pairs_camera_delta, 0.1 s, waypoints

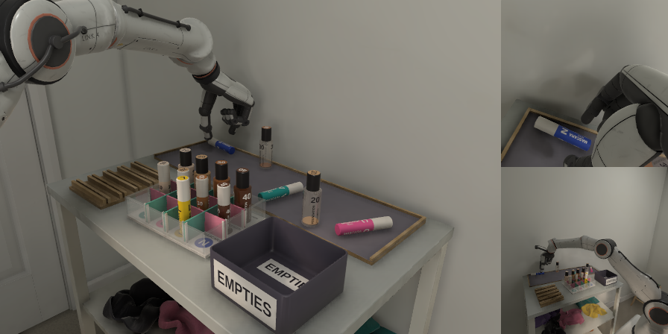R -80 -98 1096, -16 81 56, 79 -24 57, 34, tips 21 28 177, 21 105 178, 9 62 105, -14 57 93, -30 55 85. Base. Camera 1200, 1 -92 -38

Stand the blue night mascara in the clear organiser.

position x=-1 y=+9 z=+6 grip=-1 thumb thumb_x=+0 thumb_y=+0 thumb_z=+0 index index_x=+0 index_y=+0 index_z=+0 middle middle_x=+0 middle_y=+0 middle_z=+0 ring ring_x=+0 ring_y=+0 ring_z=+0 little little_x=+0 little_y=+0 little_z=+0 | base forward=+0 left=+0 turn_left=+0.0
